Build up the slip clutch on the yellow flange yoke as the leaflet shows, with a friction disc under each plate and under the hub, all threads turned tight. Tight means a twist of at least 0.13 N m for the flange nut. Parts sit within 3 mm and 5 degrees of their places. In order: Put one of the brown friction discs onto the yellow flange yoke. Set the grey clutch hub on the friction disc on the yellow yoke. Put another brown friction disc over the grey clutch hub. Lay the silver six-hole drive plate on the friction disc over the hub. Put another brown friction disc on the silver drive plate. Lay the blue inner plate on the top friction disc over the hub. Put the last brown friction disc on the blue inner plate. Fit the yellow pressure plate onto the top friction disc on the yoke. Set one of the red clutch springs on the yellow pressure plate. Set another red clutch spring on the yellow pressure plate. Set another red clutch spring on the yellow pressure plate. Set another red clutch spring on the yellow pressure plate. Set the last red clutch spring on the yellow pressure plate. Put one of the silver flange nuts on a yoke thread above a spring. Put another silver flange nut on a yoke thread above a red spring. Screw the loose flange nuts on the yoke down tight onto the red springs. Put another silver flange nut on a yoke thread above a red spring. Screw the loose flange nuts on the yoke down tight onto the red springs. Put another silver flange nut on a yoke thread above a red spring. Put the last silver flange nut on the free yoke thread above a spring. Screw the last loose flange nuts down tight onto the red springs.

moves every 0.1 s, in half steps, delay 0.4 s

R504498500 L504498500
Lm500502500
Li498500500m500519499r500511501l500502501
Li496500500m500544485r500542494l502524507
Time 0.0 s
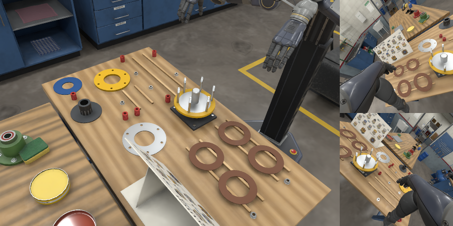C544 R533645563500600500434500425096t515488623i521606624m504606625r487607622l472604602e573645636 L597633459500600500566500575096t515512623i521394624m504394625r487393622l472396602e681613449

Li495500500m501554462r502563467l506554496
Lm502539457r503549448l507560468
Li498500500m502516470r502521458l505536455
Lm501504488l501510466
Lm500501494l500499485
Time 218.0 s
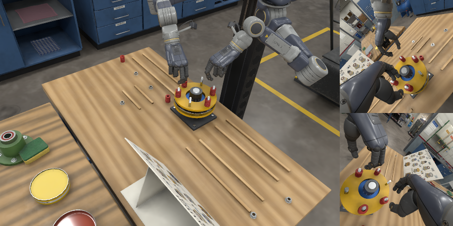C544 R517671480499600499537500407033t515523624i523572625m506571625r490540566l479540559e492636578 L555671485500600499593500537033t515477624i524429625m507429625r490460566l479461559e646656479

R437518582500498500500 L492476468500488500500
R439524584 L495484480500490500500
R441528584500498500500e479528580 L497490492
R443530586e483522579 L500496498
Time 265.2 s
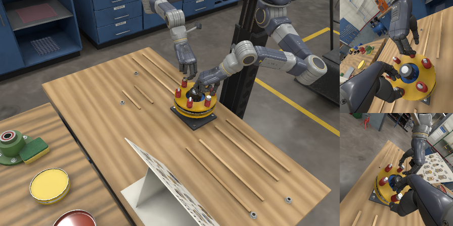C544 R526683502500600499547499412032t516524624i524570625m508573626r490540566l479539559e483643595 L544683470500600500599500490030t516476625i524431625m506430625r490460566l478460559e643655477

R568494554m500501500e489498519 L502494588
R525494575m500501500e479506543 L462498561i501507499
R467496546t506505500e481508543 L450500499i500502500m500503499
R421502491t501501500e495506514 L462502432
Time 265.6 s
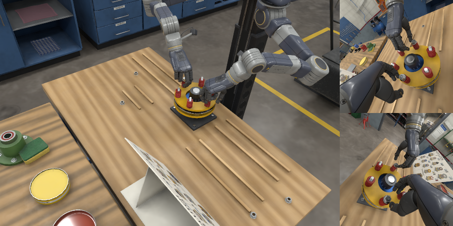C544 R524684492500600501546501411030t512524624i524569626m506569625r490540566l479539559e486642588 L551684463500600500600500490032t515475624i523427626m506430625r490460566l478460559e647655479

R433504450m500499500e511500477 L499502418t500501500
R474506436m498492498e523494452 L543502445
R532502462e521496459 L553500511t497497500
R579496513e507496486 L537496576t499499500
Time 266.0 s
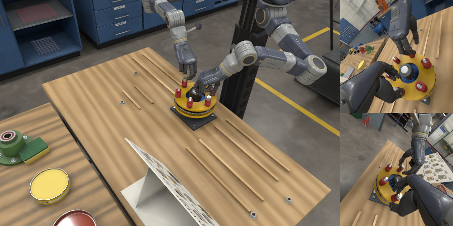C544 R526683503500600499547499412031t516524624i524569626m507573626r490540566l479539559e483642595 L544683470500600500599500490030t516475624i524431625m506430625r490460566l478460559e643655477

R568494554e489498519 L502494588
R525496573e479504543 L462498561
R467498546t505505500e481508543 L450500497
R423502491t501502500e495506514 L462502432
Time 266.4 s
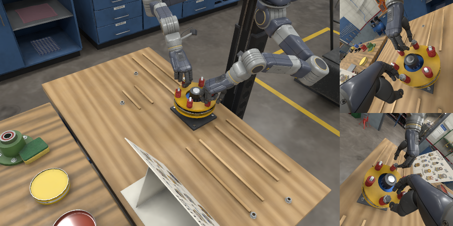C544 R524684492500600501546501411030t513523624i524569626m506569625r490540566l479539559e486642588 L551684463499600500600501491032t515476624i523427626m506431625r490460566l478460559e647655479

R433504450e511500477 L499502418
R472506436e523496452 L543500447
R532502462m500498500e521494457 L553500511
R579494513e507494486 L539496574t500499500
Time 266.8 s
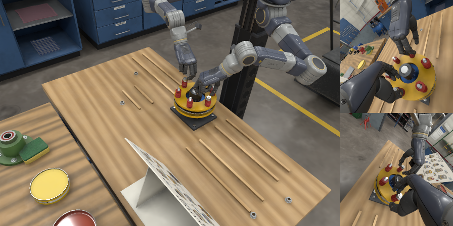C544 R527683503500600499546500411030t515524624i524569626m506570625r490540566l479539559e483642595 L545683472500600500599500490030t515476624i524431625m506431625r490460566l478460559e643655477

R568492554e489498519 L502494588
R527496572t508503500e479506543 L462498561
R469498546t506504500e481508543 L448500499
R421502491t501501500e495506514 L462500434
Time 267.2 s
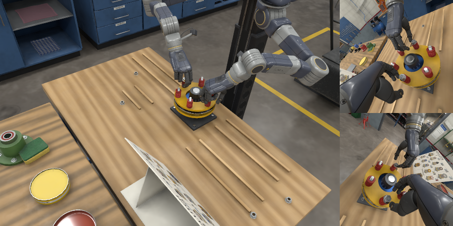C544 R522685492500600501546501411029t515525624i524569626m506569625r490540566l479539559e486642588 L550684462500600500599500490031t515476624i524431625m506431625r490460566l478460559e647655479

R433504450e511502479 L499502420
R474506436e523494452 L543502445
R532502462 L553500509
R577496513 L539496574
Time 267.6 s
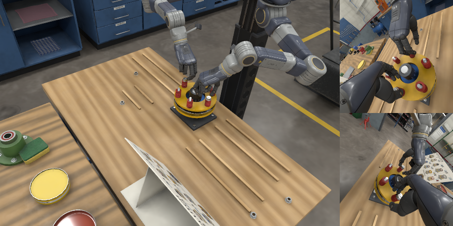C544 R527683503499600499546500411030t515524624i524569626m506569625r490540566l479539559e482642595 L545684472500600500599500490030t515476624i524431625m506430625r490460566l478460559e643655477

R568494554 L502494588e510504507
R527494574t509502501e479504543 L462498561e471492480
R471496548t508505500e481504543 L450498503e450488467
R423500493t502501500e495504514 L464500436e454486473
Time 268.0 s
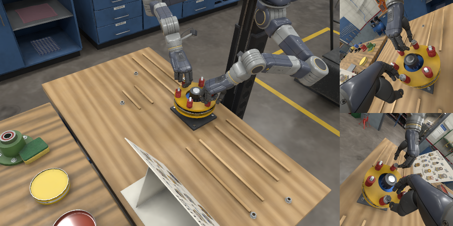C544 R522685492500600501546500411029t515524624i524569626m506569625r490540566l479539559e486642588 L550685462500600500599500490031t515476624i524431625m506431625r490460566l478460559e647656479

R433504450e511500477 L499502420e485492491
R470506434t499500500e523492450 L541502447
R531502460i499497499 L553500511
R579494513 L539496574
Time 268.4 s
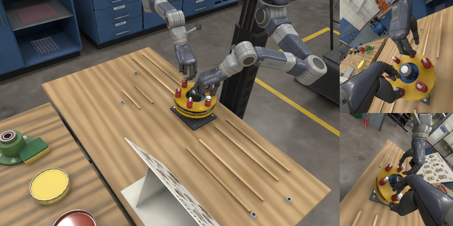C544 R526683503500600499547499412031t516525625i524569626m507573626r490540566l479539559e482642595 L544684470500600499599500490031t515476624i524431625m506431625r490460566l478460559e644655477

R568494556 L502494588
R525496573t508504500e477504546 L460498561e467494480
R467498544t505504499e481504543 L448500499e450484467
R421502491t501501500e495504514 L464502434e456486473
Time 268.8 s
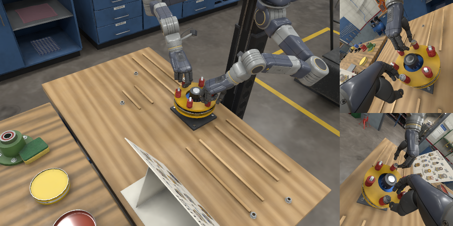C544 R524685492500600501546501411030t512524624i524569625m506569625r490540566l479539559e486641588 L551684463499600500600501490032t515476624i523428626m506431625r490460566l478460559e647656479

R433504452 L501502418e485492489
R472504436 L541500447e525502512
R532500462 L553498513e544510527
R579494513 L539494576e542514529
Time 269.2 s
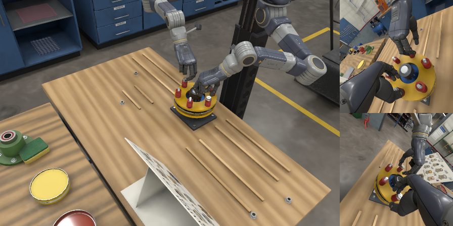C544 R527683503499600499546500411030t515524624i524569625m506570625r490540566l479539559e482642595 L545684472500600500599500490030t515476624i524431625m506430625r490460566l478460559e643655477

R568494554 L502494588e507506508
R525496573 L462500559
R467498544t504504499 L448500495
R423502491t501501500 L462500432
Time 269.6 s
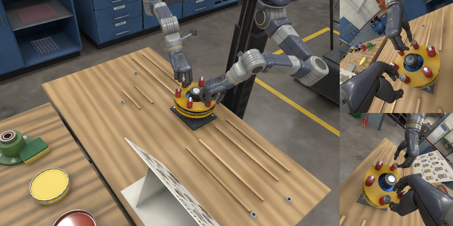C544 R522685491500600501546500411030t515524625i524569625m506569625r490540566l479539559e486641588 L550685462500600500599500490031t515476624i524431625m506431625r490460566l478460559e647655479

R438504466 L492502432
R494506474e509492479 L521500487e519500509
R532500492 L528498530e531504516
L520494529
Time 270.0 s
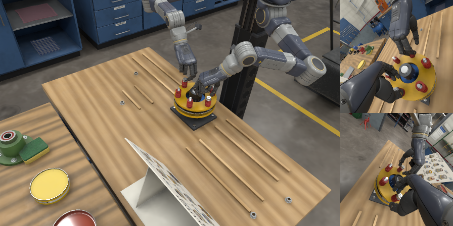C544 R526683502500600499546499411031t515525624i524569625m507573626r490540566l479539559e482642595 L544684470500600500599500490031t516477625i524431625m506431625r490460566l478460559e643656477

R508496507
hold
hold
R500500500
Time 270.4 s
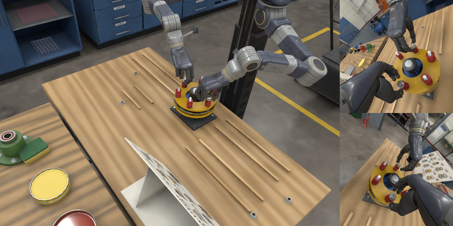C544 R523684497500600500546500411030t515524625i524569625m506569625r490540566l479539559e484641592 L547684466500600500599500490030t515476624i524431625m506431625r490460566l478460559e645655478

R502498502
R502498502 L500500502
hold
hold
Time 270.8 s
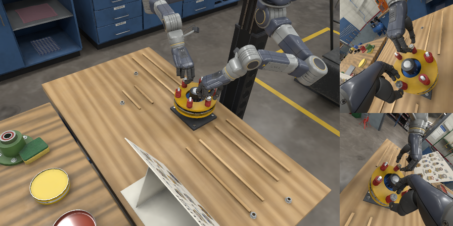C544 R524684497500600500546500411029t515524625i524569625m506569625r490540566l479539559e484641592 L548684467500600500599500490030t515476624i524431625m506431625r490460566l478460559e645656478

R500500502
L500498502
R500496502 L500496502
R500486504 L502484502
R500474504 L502474504
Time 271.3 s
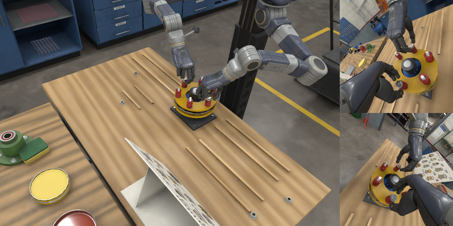C544 R525684497500600500546500411029t515524625i524569625m506569625r490540566l479539559e484641591 L548684467500600500599500490030t515476624i524431625m506431625r490460566l478460559e645656478

R500470504500504500500 L500470504500494500500
R500474504500506500500 L500472504500486500500
R498484504500508500500 L502482504500482500500
R498494502500510498500 L502492502500480500500
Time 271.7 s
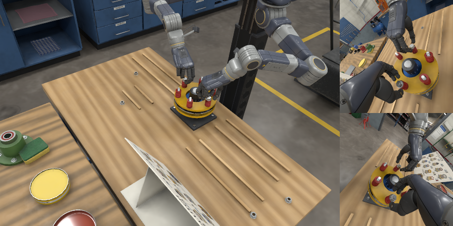C544 R524683497500600500546500411029t515524625i524569625m506569625r490540566l479539559e484641591 L548683466500600500599500490030t515476624i524431625m506431625r490460566l478460559e645655478

R500498502500510500500 L500498502500478500500
R500500504500510500500 L500498502500478500500e506492500
R500498504498510500500 L500498504500478500500
R500498502498510500500 L500498504498478500500
